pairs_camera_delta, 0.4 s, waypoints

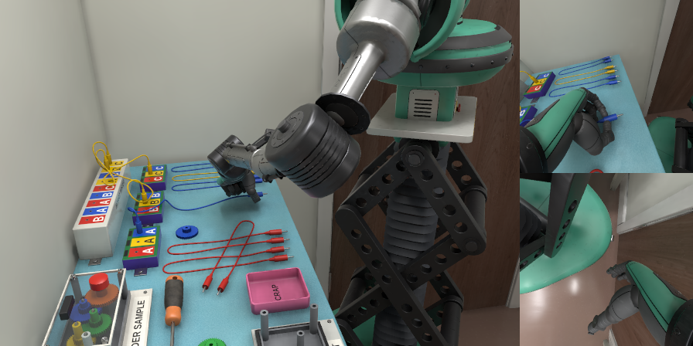R 481 298 1392, 66 75 8, -62 48 63, 96, tips 15 -12 123, 21 106 124, 4 106 125, -13 107 122, -28 104 102. L -14 61 1052, 39 75 53, 37 39 -84, 1, tips 18 -35 106, 18 -57 108, 6 -45 64, -10 -42 57, -22 -41 52. Base. Camera 1319, -3 -91 -42

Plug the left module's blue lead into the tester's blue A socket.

R: position x=+0 y=+0 z=+0 thumb thumb_x=+0 thumb_y=+0 thumb_z=+0 index index_x=+0 index_y=+0 index_z=+0 middle middle_x=+0 middle_y=+0 middle_z=+0 ring ring_x=+0 ring_y=+0 ring_z=+0 | L: position x=-52 y=-63 z=-53 rotation rx=-3.8 ry=-5.1 rz=+18.3 grip=-1 thumb thumb_x=+1 thumb_y=-6 thumb_z=-3 index index_x=+1 index_y=+6 index_z=-3 middle middle_x=+0 middle_y=+0 middle_z=-1 ring ring_x=-1 ring_y=-1 ring_z=-1 little little_x=+0 little_y=-1 little_z=-1 | base forward=+0 left=+0 turn_left=+0.0
